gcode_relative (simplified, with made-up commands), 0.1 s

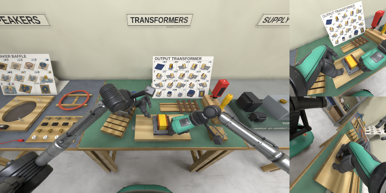R 367 -162 52, 17 2 -98, -14 99 0, 15, tips 15 26 124, 15 68 126, 6 44 74, -10 40 66, -21 39 59. L 404 -20 203, -5 -42 -90, -99 13 0, 26, tips 15 -18 125, 15 -75 126, 6 -43 74, -10 -40 66, -22 -39 60. Base. Head 0 42. Camera 100 0 584, 72 0 -70, 0 -100 0

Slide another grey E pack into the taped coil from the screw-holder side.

T1 G91 G1 X-0.4 Y0.0 Z0.4 A0.0 B0.0 C0.0 S16.9
T1 M100 (thumb) 0.1 -2.9 0.0
T1 M100 (index) 0.6 2.8 0.1
T2 G91 G1 X0.0 Y0.0 Z0.0 A0.0 B0.0 C0.0 S25.8
